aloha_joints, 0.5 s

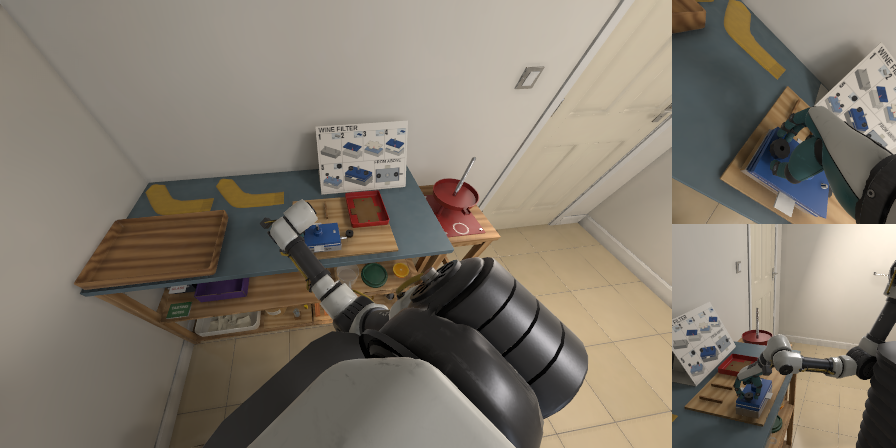R joints 15 1 90 -17 -73 28, 519 -286 892, -1 0 -100, 88 -47 0, 37, tips 14 21 124, 24 73 126, 7 73 125, -10 41 62, -22 39 56. Torso joints 440. Base. Head -41 50. Camera 50 -53 1539, 49 -42 -76, -65 -76 0
[0.265, 0.020, 1.569, -0.288, -1.266, 0.496, 0.39, 0.014, 0.021, 0.124, 0.024, 0.073, 0.126, 0.007, 0.073, 0.125, -0.010, 0.041, 0.062, -0.022, 0.039, 0.056, 0.440, 0.000, 0.000, 0.000, -0.711, 0.868]

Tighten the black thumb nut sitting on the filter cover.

[0.337, 0.326, 1.541, 0.705, -1.362, -0.637, 0.39, 0.015, 0.020, 0.125, 0.024, 0.073, 0.126, 0.007, 0.073, 0.125, -0.010, 0.041, 0.065, -0.022, 0.039, 0.060, 0.440, 0.000, 0.000, 0.000, -0.710, 0.868]
